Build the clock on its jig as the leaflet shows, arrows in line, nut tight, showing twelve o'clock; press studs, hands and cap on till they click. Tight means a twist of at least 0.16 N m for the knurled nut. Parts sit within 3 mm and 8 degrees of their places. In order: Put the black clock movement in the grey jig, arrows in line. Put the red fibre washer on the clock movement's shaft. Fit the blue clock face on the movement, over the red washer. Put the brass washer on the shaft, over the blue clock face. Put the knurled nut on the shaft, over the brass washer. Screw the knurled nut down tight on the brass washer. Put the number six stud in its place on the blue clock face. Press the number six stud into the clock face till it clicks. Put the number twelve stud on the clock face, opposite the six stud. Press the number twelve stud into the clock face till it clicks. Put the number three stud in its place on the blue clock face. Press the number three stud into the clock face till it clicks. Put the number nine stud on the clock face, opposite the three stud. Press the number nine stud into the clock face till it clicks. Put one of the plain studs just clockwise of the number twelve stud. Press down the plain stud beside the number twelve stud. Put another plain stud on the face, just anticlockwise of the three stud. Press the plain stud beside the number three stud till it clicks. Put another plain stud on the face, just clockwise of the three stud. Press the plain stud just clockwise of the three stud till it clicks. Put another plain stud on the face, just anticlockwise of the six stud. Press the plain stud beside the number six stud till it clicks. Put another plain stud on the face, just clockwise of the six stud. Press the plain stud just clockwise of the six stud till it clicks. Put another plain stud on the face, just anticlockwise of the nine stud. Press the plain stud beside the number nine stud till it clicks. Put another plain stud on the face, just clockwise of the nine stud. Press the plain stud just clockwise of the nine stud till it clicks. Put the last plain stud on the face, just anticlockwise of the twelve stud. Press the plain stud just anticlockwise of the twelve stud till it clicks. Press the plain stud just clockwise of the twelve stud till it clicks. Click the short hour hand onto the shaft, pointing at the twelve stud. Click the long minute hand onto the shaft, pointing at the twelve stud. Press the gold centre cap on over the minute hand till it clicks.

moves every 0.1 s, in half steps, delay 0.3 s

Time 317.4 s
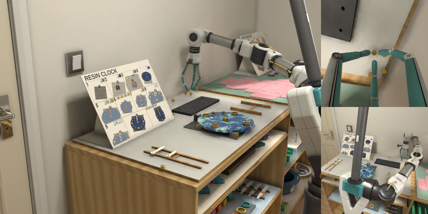C518 R547635758494600504434493574025t500481700i516509699m484509700e633580723

hold
hold
hold
hold
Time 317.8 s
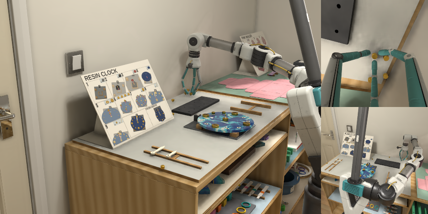C518 R547640758494600504434493574025t500481700i516509699m484509700e634583724

Rt500506500i496498500m505497500
hold
Rt500506499i496498500m505497499
Rt500506499i496498500m505497499
Rt500506500i496498500m505497500
Rt500503499i496498499m504498499
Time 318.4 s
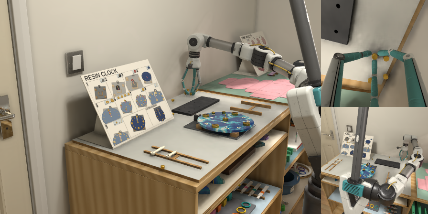C518 R547641758494600504434493574017t500486700i513507699m487507700e634584724

Rt500506497i491494496m509495496
Rt500510495i486491493m514492493
R501486498m514492494
R502466497
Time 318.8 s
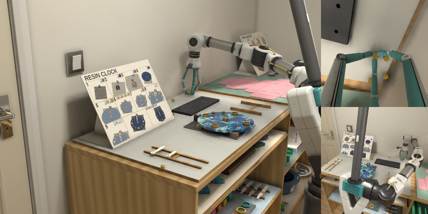C518 R547640758494600504434493574013t500489700i512507700m489507700e634584724

R505440489m513492495
R510412475i486493495
R520410446
R534430412
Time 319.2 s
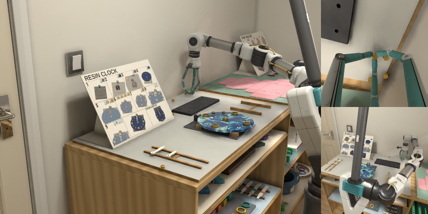C518 R547639758494600504434493574011t500489699i511506699m490506699e634583724

R547458382
R555480368e570488529
R558492360498500499500
R558496356497500498500
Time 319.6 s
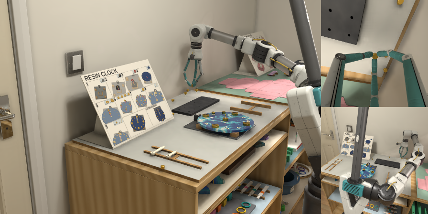C518 R549626751494600504434493574011t500490699i511507699m490506699e637577724

R558498356
R557498357
R557498357
R557498357
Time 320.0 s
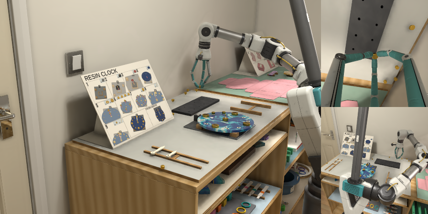C518 R558624730494600505434492574011t500490699i511507699m490506699e649575728

R557498357e512492501
R557498357497500498500e504490498
R557498357e493486493
R557498357t500509497i487491495m514493494e484484489
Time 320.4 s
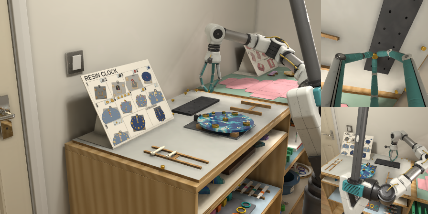C518 R567624707494600504434493574011t500490699i511507699m490506699e654574730

R558498360e477480484
R559498358e470476480
R557498357497500498500e467474477
R557498357
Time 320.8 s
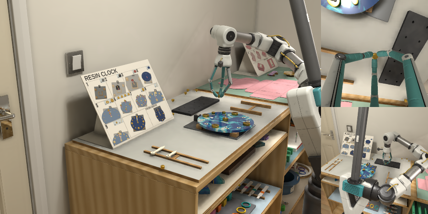C518 R577624685495600504434494574011t500490699i511507699m490506699e653571728

R557502362
R555504368i485493494
R549514383e453476465
R536532409e459488474
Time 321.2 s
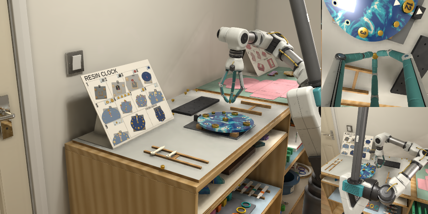C518 R586624662495600503434494575011t500490699i512506699m491506699e647566724

R525536439e473498486
R514528469
hold
R502502494498500499500
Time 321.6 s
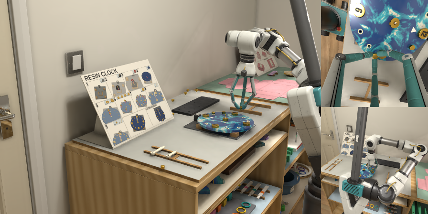C518 R594626643495600503434495575011t500490699i511507699m490506699e639561718

R501498496
hold
hold
R501502498
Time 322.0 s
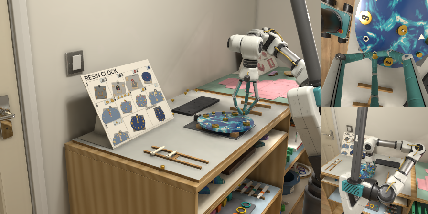C518 R596630639496600503434495575011t500490699i511507699m490506699e637561716

R501508498
R501512498
R501514498
R499512497
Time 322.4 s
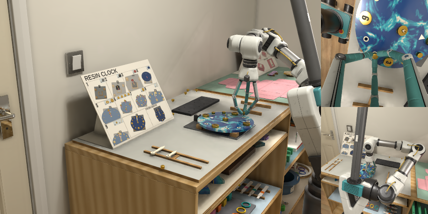C518 R596630639496600502434496575011t500490699i511507699m490506699e637561717

R499510497
R499506497
hold
hold
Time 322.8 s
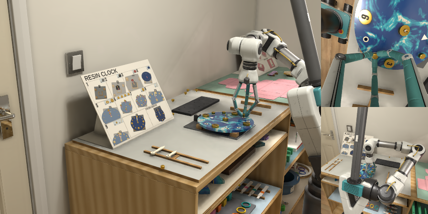C518 R596632639496600502434496575011t500490699i511507699m490506699e636562717

hold
hold
hold
R499500497
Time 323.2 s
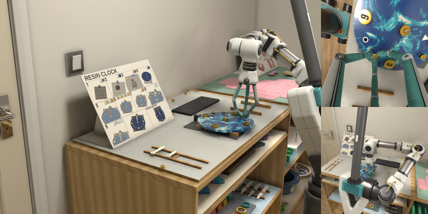C518 R595633639496600502434496575011t500490699i511507699m490506699e636563717

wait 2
Rt500504499i493496498m507496498
R501498498t500501500i500500501m500500501
Rt500499500i501501500m499501500
Rt500498499i501501499m499501499
Rt500498499i501501499m499501499
